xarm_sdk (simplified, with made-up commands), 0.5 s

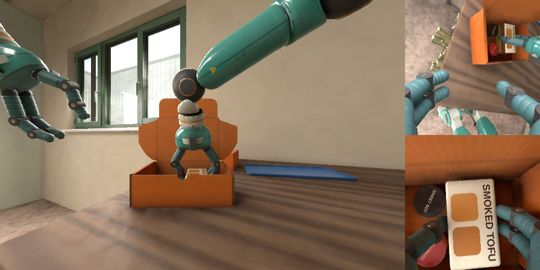R 563 17 49, 38 -6 -92, 0 -100 6, 57, tips 0 -37 146, 12 37 147, -12 37 147. L 453 275 184, 26 -53 -81, -9 -85 53, 60, tips 0 40 145, 12 -38 147, -12 -38 146. Base. Head 0 0. Camera 182 0 160, 100 0 0, 0 -100 0
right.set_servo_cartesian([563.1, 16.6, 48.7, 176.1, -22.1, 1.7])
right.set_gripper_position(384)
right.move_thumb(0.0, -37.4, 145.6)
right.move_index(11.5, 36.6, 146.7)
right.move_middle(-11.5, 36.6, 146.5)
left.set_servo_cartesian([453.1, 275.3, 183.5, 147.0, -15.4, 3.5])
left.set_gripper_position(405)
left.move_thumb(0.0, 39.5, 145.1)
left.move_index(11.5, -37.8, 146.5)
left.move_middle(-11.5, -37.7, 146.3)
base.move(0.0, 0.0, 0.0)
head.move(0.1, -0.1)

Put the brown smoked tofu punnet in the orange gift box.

right.set_servo_cartesian([561.7, 16.3, 61.8, 176.1, -22.0, 1.7])
right.set_gripper_position(463)
right.move_thumb(0.0, -42.6, 145.6)
right.move_index(11.5, 42.1, 146.7)
right.move_middle(-11.5, 42.1, 146.5)
left.set_servo_cartesian([514.4, 250.0, 209.5, 137.8, 1.4, 12.6])
left.set_gripper_position(411)
left.move_thumb(0.0, 39.6, 145.0)
left.move_index(11.5, -38.1, 146.6)
left.move_middle(-11.5, -38.4, 146.0)
base.move(0.1, 0.0, 0.0)
